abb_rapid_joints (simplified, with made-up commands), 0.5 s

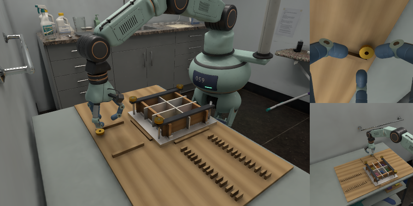R joints 3 64 46 1 63 20, 668 -31 68, -1 1 -100, 92 -40 -1, 43, tips 0 -29 133, 25 15 133, -25 15 133. Torso joints 291. Base. Camera 975 500 446, -64 -61 -46, -69 73 -1
MoveAbsJ [2.7,64.3,46.1,0.7,63.3,20.5], v10, fine, tool0;
g_MoveTo 42.6;
Set_thumb [0.0,-29.2,132.6];
Set_index [25.3,14.9,132.7];
Set_middle [-25.3,14.9,132.5];
Set_torso [291.3];
Set_base [0.0,0.0,0.0];

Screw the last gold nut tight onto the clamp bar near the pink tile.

MoveAbsJ [4.3,71.0,36.3,0.4,66.2,0.6], v80, fine, tool0;
g_MoveTo 42.5;
Set_thumb [0.0,-29.5,132.7];
Set_index [26.0,15.3,132.6];
Set_middle [-25.9,15.7,132.5];
Set_base [0.1,0.0,0.0];
